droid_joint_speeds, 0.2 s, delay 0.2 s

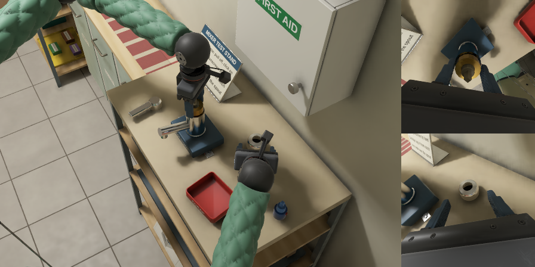R joints 76 27 -81 89 -90 38 -16, 902 119 61, 28 77 -57, 94 -34 0, 79. L joints 97 51 -92 108 94 -92 -161, 753 248 140, 0 0 -100, -61 -79 0, 52. Torso joints 604. Base. Camera 605 -571 1090, 12 60 -79, 98 -21 -1

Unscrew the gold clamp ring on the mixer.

[0.00, 0.00, 0.00, 0.00, 0.00, 0.00, 0.00, 0.28, 0.00, -0.01, 0.00, -0.02, 0.02, -0.01, 0.05, 0.65, 0.000, 0.000, 0.000, 0.00]
